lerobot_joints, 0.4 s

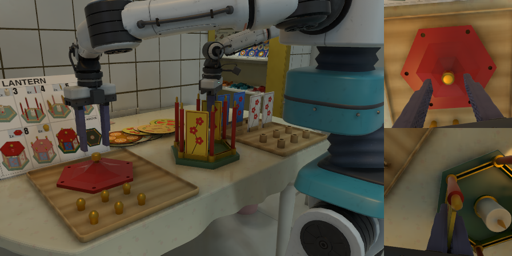R joints 89 17 -109 81 -88 71 37, 497 -72 92, 0 0 -100, -44 90 0, 3. L joints 78 45 -88 66 85 -81 22, 561 354 102, 0 0 -100, 0 -100 0, 56. Torso joints 394. Base. Camera -203 745 391, 67 -69 -28, -71 -70 1
{"right_j1.pos": 89.1, "right_j2.pos": 17.5, "right_j3.pos": -108.6, "right_j4.pos": 80.8, "right_j5.pos": -87.9, "right_j6.pos": 71.4, "right_j7.pos": 37.2, "right_grip.pos": 3, "left_j1.pos": 78.1, "left_j2.pos": 44.7, "left_j3.pos": -88.0, "left_j4.pos": 66.3, "left_j5.pos": 84.7, "left_j6.pos": -81.0, "left_j7.pos": 22.0, "left_grip.pos": 44, "t1.pos": 393.8, "forward.pos": 0.0, "left.pos": 0.0, "turn_left.pos": 0.0}

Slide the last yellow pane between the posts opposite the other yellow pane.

{"right_j1.pos": 89.0, "right_j2.pos": 17.5, "right_j3.pos": -108.7, "right_j4.pos": 80.8, "right_j5.pos": -88.0, "right_j6.pos": 71.3, "right_j7.pos": 37.2, "right_grip.pos": 14, "left_j1.pos": 78.1, "left_j2.pos": 44.7, "left_j3.pos": -88.0, "left_j4.pos": 66.4, "left_j5.pos": 84.7, "left_j6.pos": -81.0, "left_j7.pos": 22.1, "left_grip.pos": 44, "t1.pos": 393.7, "forward.pos": 0.0, "left.pos": 0.0, "turn_left.pos": 0.0}
